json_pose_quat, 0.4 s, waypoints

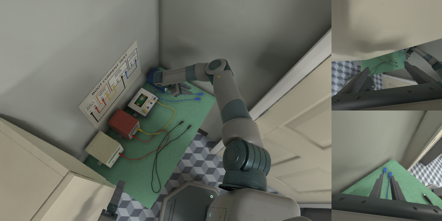R 265 -730 97, -65 -26 -72, -37 93 0, 26. L 452 -47 480, 7 -65 -76, -21 -75 62, 128. Base. Camera 301 -71 1311, 6 -38 -92, -98 -22 3
{"right": {"position": [0.265, -0.730, 0.097], "rotation": [0.369, 0.174, -0.910, 0.070], "gripper": 0.026}, "left": {"position": [0.452, -0.047, 0.480], "rotation": [0.339, 0.934, -0.090, 0.068], "gripper": 0.128}, "base": [0.000, 0.000, 0.000]}

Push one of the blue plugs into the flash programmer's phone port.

{"right": {"position": [0.237, -0.761, 0.052], "rotation": [0.375, 0.099, -0.921, 0.044]}}
